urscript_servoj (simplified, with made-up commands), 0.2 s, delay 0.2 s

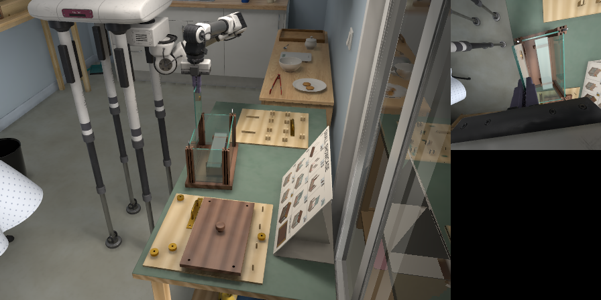R joints -22 113 66 124 57 95 -25, 465 -256 333, 0 0 -100, 100 10 0, 4. Torso joints 648. Base. Camera 873 -1618 965, -18 82 -55, 98 20 -1
servoj([-0.3802, 1.9773, 1.1438, 2.1684, 0.9977, 1.6611, -0.4334])
rq_move(247)
set_torso([0.648])
set_base([0.000, 0.000, 0.0000])

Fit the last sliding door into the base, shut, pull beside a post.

servoj([-0.3785, 1.9725, 1.1554, 2.1801, 1.0072, 1.6503, -0.4402])
rq_move(255)
